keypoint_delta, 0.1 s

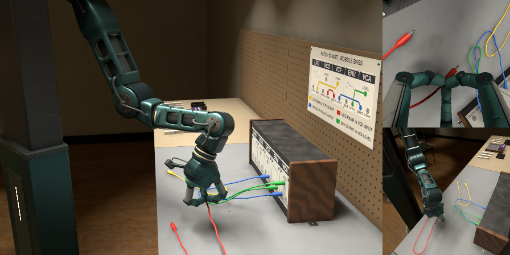R 27 506 1053, 9 91 40, 78 -31 54, 2, tips 0 -11 136, 5 3 133, -9 5 136. Base. Camera 576, -1 27 96, 100 2 0

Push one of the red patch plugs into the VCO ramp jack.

R486501544555498478548498470t500505497i497498499m506497496 B500500500
